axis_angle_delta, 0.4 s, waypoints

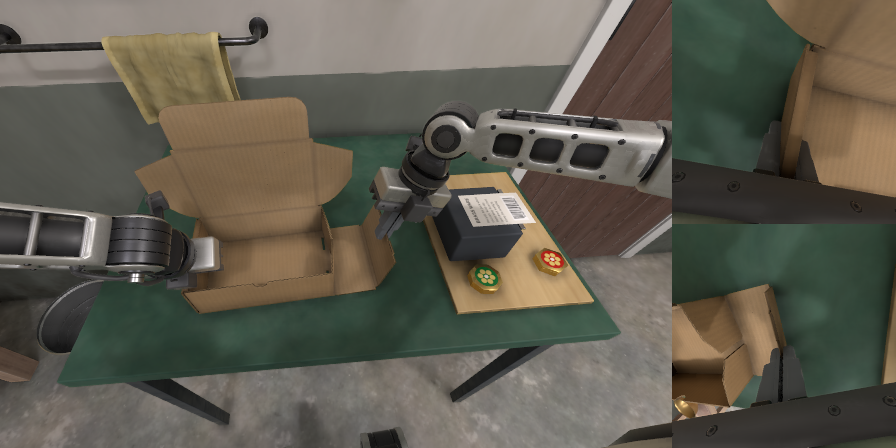R 434 -142 70, 0 31 -95, 1 -95 -31, 1. L 442 185 18, 44 0 -90, 1 -100 0, 9. Base. Head -8 50. Camera 115 -12 487, 64 -9 -76, -14 -99 0

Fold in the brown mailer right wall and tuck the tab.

right position: -0.1 2.7 2.7; rotation: -1.00 0.00 0.03 14.4; gripper: 0.0
left position: 0.0 0.2 -0.7; rotation: -0.16 -0.98 0.09 1.2; gripper: 0.6
base: 0.0 0.0 0.0
